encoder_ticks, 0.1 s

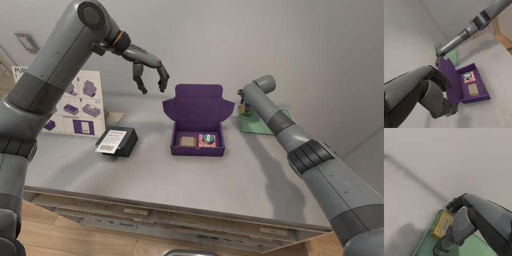R joints 58 27 -33 47 32 -59 27, 801 -255 888, 0 -1 -100, 100 -8 1, 90, tips 17 -7 124, 28 99 125, 6 100 124, -17 100 121. L joints 56 56 -19 105 95 -92 -14, 564 159 1131, 0 0 -100, -37 93 0, 40, tips 17 -18 124, 26 -74 125, 6 -75 125, -15 -75 121. Torso joints 629. Base. Camera 131 4 1386, 70 4 -71, 5 -100 0
2711,2350,1677,2584,2417,1377,2351,90,17,-7,124,28,99,125,6,100,124,-17,100,121,2679,2690,1835,3245,3134,1007,1884,40,17,-18,124,26,-74,125,6,-75,125,-15,-75,121,629,0,0,2048

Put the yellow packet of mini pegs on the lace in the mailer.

2711,2349,1676,2584,2417,1378,2351,90,17,-7,124,28,99,125,6,100,124,-18,100,121,2680,2690,1835,3245,3134,1007,1884,40,17,-19,124,26,-74,125,6,-75,125,-15,-75,121,629,0,0,2048
